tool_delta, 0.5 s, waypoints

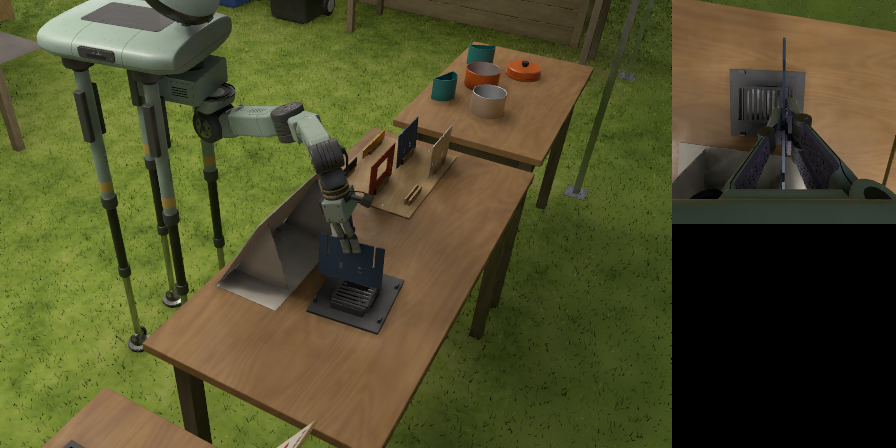R 72 976 1209, 28 95 -10, -35 0 -94, 3. Base. Camera 1183, 2 60 80, 100 -3 0

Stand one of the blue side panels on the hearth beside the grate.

R499518508499501504497 B500500500
